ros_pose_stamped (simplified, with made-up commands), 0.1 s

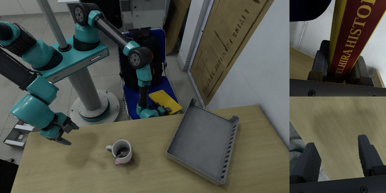R 628 -254 890, 32 23 -92, 59 -80 1, 58. L 707 330 529, 20 91 -37, 1 37 93, 26. Camera 1015 -188 1509, -43 39 -81, 66 75 1
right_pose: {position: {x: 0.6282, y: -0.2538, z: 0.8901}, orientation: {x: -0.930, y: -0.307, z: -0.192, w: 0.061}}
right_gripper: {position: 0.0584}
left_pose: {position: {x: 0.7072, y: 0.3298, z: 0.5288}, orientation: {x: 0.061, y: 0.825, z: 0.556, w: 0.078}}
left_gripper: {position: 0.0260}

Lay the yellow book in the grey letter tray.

right_pose: {position: {x: 0.6283, y: -0.2537, z: 0.8902}, orientation: {x: -0.930, y: -0.307, z: -0.192, w: 0.061}}
left_pose: {position: {x: 0.6964, y: 0.3309, z: 0.5612}, orientation: {x: 0.084, y: 0.823, z: 0.554, w: 0.095}}
left_gripper: {position: 0.0165}
